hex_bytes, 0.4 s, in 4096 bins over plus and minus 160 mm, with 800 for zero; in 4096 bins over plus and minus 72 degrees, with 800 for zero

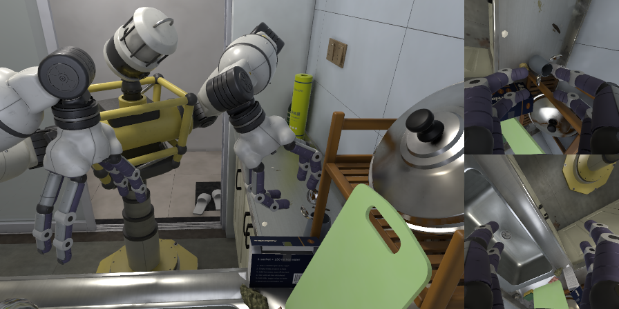R -299 486 599, 0 100 0, 44 0 90, 202, tips 29 -117 235, 29 116 235, -29 116 235, -29 -116 235. L 186 490 739, 55 84 4, 80 -53 28, 60, tips 29 43 223, 29 -43 223, -29 -43 222, -29 43 222. Camera 678, 2 46 89, 100 -3 0

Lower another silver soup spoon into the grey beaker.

8017FF8008008008000008008008008008008008008008008008008007D48AE4AB89D7FA7E7B378007FD7F4800800800800800800800800800
